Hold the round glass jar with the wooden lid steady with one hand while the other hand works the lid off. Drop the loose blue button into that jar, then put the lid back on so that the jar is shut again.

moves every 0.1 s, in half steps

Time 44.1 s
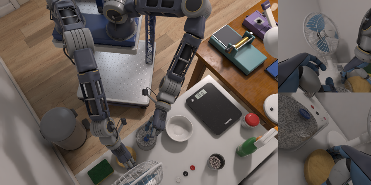C566 R476759294500600500560500420081t513478597i517595601m503597601r490596599e438674382 L498730310445567451485550585014t513480591i515444592m505462553r491463547e548672419

Rt500504502i500495503m500495503r500494503 Lt499508500i498490500m500500505
Rt500504502i500495503m500495503 Lt500506499m500500505r500501504
Rt500504502i501500500m500495502r500495502 Lm500500505r500501504
Rt500504502i500501499m500495501r500495501 Lm500501504r500501504
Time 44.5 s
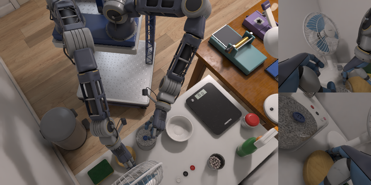C566 R476759294500600500560500420081t513483600i518592603m503590605r490590602e438674382 L498730310445567451485550585027t513488591i513434592m505463559r491465552e548672419

Rt500504502i500501499m500494500r500495500 Lm500501503r500501503
Rt500505503m500495500r500495500 Lr500501502
Rt500502502m500495500r500495500 Lm500500501
Rt500501500i500501499m500499500
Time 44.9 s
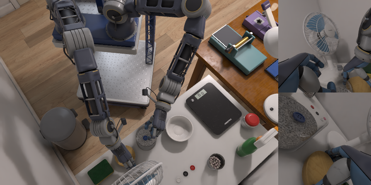C566 R476759294500600500560500420081t512484601i518591603m504585605r490584602e438674382 L498730310445567451485550585027t513488590i513434592m505464562r491466555e548672419

Rt500511503i500493503m500497501
Rt500521505i500489504m500495501
Rt501528506i500487504m500493501
Rt500523505i499490503m500493500r500496500
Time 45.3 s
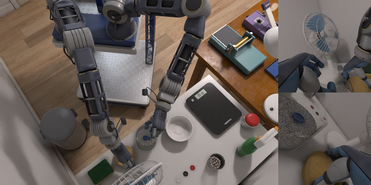C566 R476758294500600500560500420081t513486601i518588605m503585606r490583602e438674382 L498730310445567451485550585027t513488590i513434592m505464562r491466555e548672419

Rt500516504i499494502m500495500r500497500
Rt499511502i499496501r500497500
Rt499512502i500495501r501497501 L500494506
Rt499512502i500493502m500494500r501496501 L508480515500498500500
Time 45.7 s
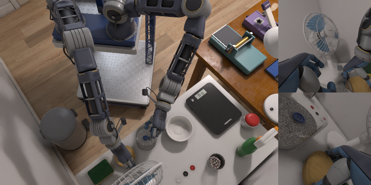C566 R476758294500600500560499420081t513488603i518589604m503586605r489582602e438674382 L498730310445567451485550585027t513488590i513434592m505464562r491466555e548672420

Rt499513502i500491502 L521466529500496500500
Rt498514502i499490503m500492500 L536464553500488500500
L548470571500478500500
Rt497516502i499489503 L554482579500470500500
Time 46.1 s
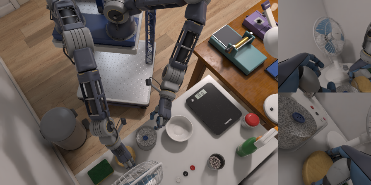C566 R476758294501600500560499420081t514489603i518589604m503586605r489583602e438674382 L506724320449567446477550583027t513488590i513434592m505464562r491466555e548661431

L556492579500466500500e471430548
Rt497518502i499488503m501490500 L554498579500464500500
L550498576500466500500
Rt497520503i499486504r501495501 L542498561501474498500
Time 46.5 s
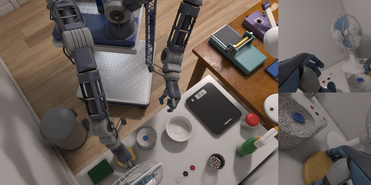C566 R476758294501600500560499420081t514489603i518590604m503586605r489583602e438674382 L518723336465567435456550575027t513488590i513434592m505464562r491466555e542649441

L529498542501482498500
L514500523500490500500
hold
hold
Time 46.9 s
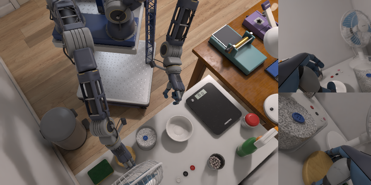C566 R476758294501600500560499420081t513489603i518588605m503586605r489583603e438674382 L523723342471567432450550571027t513488590i513434592m505464562r491466555e541646445

R497500503
R497490503
R499476502
R500456500
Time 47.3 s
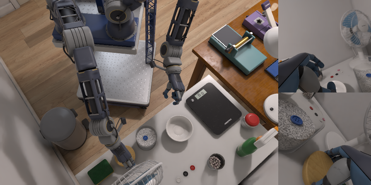C566 R476755294500600500560500420081t512489603i518588605m503586605r489583603e438673383 L523723342471567432450550571027t513488590i513434592m505464562r491466555e541646445

R499440502e497470510
R499426502e496464513
R501416502e501462517
R508412509e508460523
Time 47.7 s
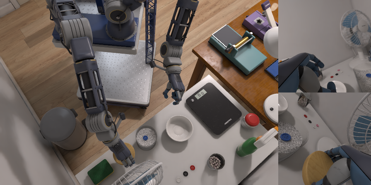C566 R476739294500600500560500420081t512489603i518588605m503586605r489583603e438665386 L523723342471567432450550571027t513488590i513434592m505464562r491466555e541646445

R518418518e511460526
R536438532e526466533
R554460543501500502500e542476540
R564478552e546482541
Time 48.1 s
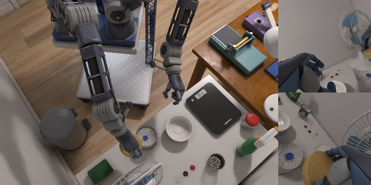C566 R486728301499600500560501420081t512489603i518588605m503586605r489583603e443658393 L523723342471567432450550571027t513488590i513434592m505464562r491466555e541646445

R564490552
R553504545
R543516538t498520503i499489503m501490501
R528520525
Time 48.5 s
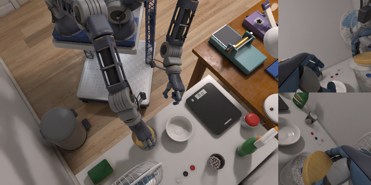C566 R497730310499600500560501420081t512489603i518588605m504586605r489583603e451656400 L523723342471567432450550571027t513488590i513434592m505464562r491466555e541646445

R518518516
R508512509
hold
hold
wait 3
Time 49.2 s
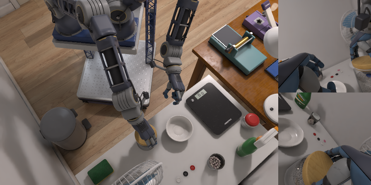C566 R498732311499600500560501420081t512489603i518588605m504586606r489583603e453657400 L523723342471567432450550571027t513488590i513434592m505464562r491466555e541646445

R497496503
hold
hold
hold
R499500502t499526502i498485503m500487500r502494501
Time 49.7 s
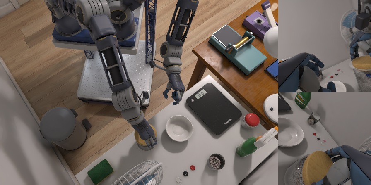C566 R498732311499600500560501420081t512489603i518588605m504586606r489583603e453656401 L523723342471567432450550571027t513488590i513434592m505464562r491466555e541646445

R502502501499500498500t499528502i498484503
R504504501m500486500
R501506502i498483503m501485500
R501508504
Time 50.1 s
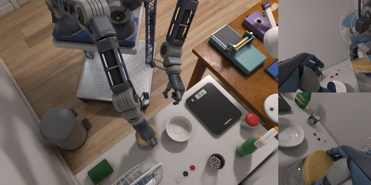C566 R499734311500600500560500420081t513491603i517588604m503587605r490584603e453657400 L523723342471567432450550571027t513488590i513434592m505464562r491466555e541646445

R499508504
R498506501
R498506501
R499506502
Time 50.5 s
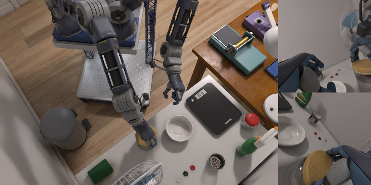C566 R499736311500600500560500420081t513491603i517588604m503587605r490584603e453658400 L523723342471567432450550571027t513488590i513434592m505464562r491466555e541646445

R499506502
R499504502t497526502i499483504
R498506501
R498508501
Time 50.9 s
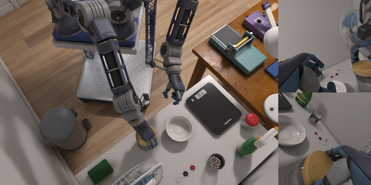C566 R499737311501600500560499420081t513490603i518589604m504587605r490584603e453658399 L523723342471567432450550571027t513488590i513434592m505464562r491466555e541646445

R497510503
R497512503t496526502
R497514503
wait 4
Rt498513503i499491503m500493501r501497500 Lt499506506i499490508
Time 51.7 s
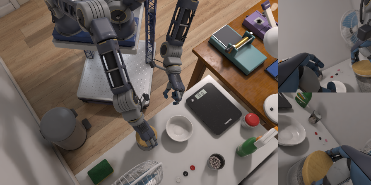C566 R499737311501600499560499420081t513490603i518589604m504586605r490583603e453658399 L523723342471567432450550571027t513488590i513434592m505464562r491466555e541646445

R497510503t501500500i500501500m500499500r500500501 Lt500511511i499483513
R497508503t500498500i500502499m500502500r500502500 Lt500515513i500483511
Rt500498499i500504498m500505499r500505500 Lt500513508
R497504503t500494497i500510494m500510496r500512496 Lt502507503
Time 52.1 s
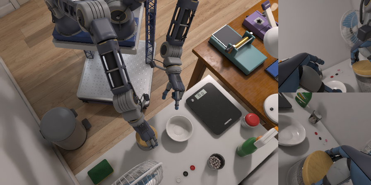C566 R499737311501600499560499420081t513486602i518591604m503588605r490585603e453658399 L523723342471567432450550571052t513504604i512414605m505464562r491466555e541646445

R497498503t500487492i500517489m500513493r500517492 Lt500502500
R495478503i499517487m500511493 Lt499502500
R494452505499500498500t498494495i500508492m500507495r500508494
R484438510496500484500t499500499i500499499r500504497
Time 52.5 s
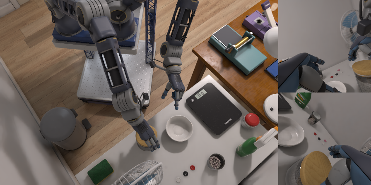C566 R498733311501600499560499420081t513474595i517606594m503601598r490602595e452656400 L523723342471567432450550571055t513507604i513414605m505464562r491466555e541646445

R471436514496500472500m500502499e420428497
R462444516494500465500e391430486
R463458520492500464500i500498501e381446479
R465468519493500469500e386466476
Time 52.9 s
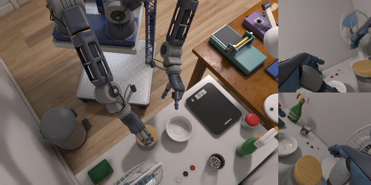C566 R493722314525597495558481421081t512476595i518603595m503603597r490604594e431642399 L523723342471567432450550571056t512507604i513414605m505464562r491466555e541646445

R468472516494500471500e396482477
R472474517496498472500
R470472518494498471500
R467470519491500466500
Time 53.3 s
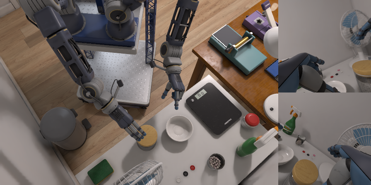C566 R487716317545589491552466422081t512476595i518602596m503603597r490604594e414638396 L523723342471567432450550571056t512507604i513414605m505464562r491466555e541646445

R463468518492500464500
R463468518492500464500
R469474514492500471500
R478482510496500478500
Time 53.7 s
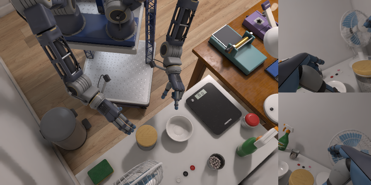C566 R480709320565574485541449425081t512476595i518602596m503603597r490604594e408635398 L522723342471567432450550571056t512507604i513414605m505464562r491466555e541646445

R489490507
R496496505499500496500
hold
R499498502
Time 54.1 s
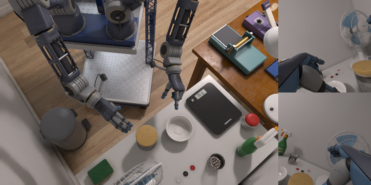C566 R479708321569570484538446425081t512476595i518602596m503603597r490604594e406635398 L522723342471567432450550571056t512507604i513414605m505464562r491466555e541646445

hold
hold
hold
R501500502
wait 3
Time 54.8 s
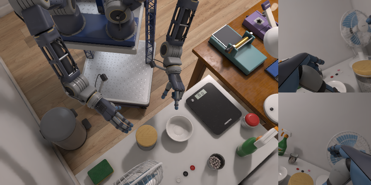C566 R479708321569570485538446425081t512476595i518602596m503603597r490604594e407635398 L523723342471567432450550571056t512507604i513414605m505464562r491466555e541646445

hold
hold
hold
hold
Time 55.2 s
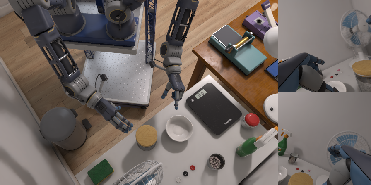C566 R479708321569570485538446425081t512476595i518602596m503603597r490604594e407635398 L523723342471567432450550571056t512507604i513414605m505464562r491466555e541646445

hold
hold
hold
hold
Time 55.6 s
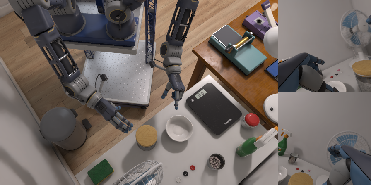C566 R479708321569570485538446425081t512476595i518602596m503603597r490604594e407635398 L523723342471567432450550571056t512507604i513414605m505464562r491466555e541646445

done
